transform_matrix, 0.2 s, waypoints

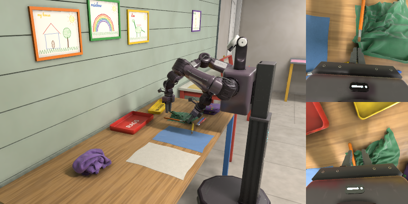R 537 42 839, 0 -1 -100, -9 -100 1, 30. L 350 73 804, 53 0 -85, 3 -100 2, 2. Base. Camera -280 1641 1486, 49 -82 -31, -86 -51 0
right matrix: 0.996 -0.089 -0.003 0.537 -0.089 -0.996 -0.006 0.042 -0.002 0.006 -1.000 0.839; gripper: 0.030
left matrix: 0.848 0.025 0.529 0.350 0.030 -1.000 -0.001 0.073 0.528 0.016 -0.849 0.804; gripper: 0.002
base: 0.000 0.000 0.000

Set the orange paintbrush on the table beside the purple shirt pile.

right matrix: 0.996 -0.094 0.002 0.537 -0.094 -0.995 -0.009 0.049 0.002 0.008 -1.000 0.837
left matrix: 0.849 0.026 0.528 0.351 0.030 -1.000 0.000 0.072 0.528 0.016 -0.849 0.804; gripper: 0.000
